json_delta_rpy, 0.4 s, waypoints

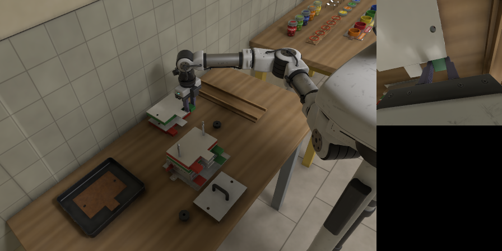R 809 75 71, -1 -1 -100, 20 -98 1, 29. Base. Camera 52 582 856, 60 -39 -70, -60 -80 -7

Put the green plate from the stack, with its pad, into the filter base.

{"arm": {"position": {"x": -102.8, "y": 25.1, "z": 86.5}, "rotation": {"roll": 1.2, "pitch": -0.9, "yaw": 0.0}, "grip": 0.00}}
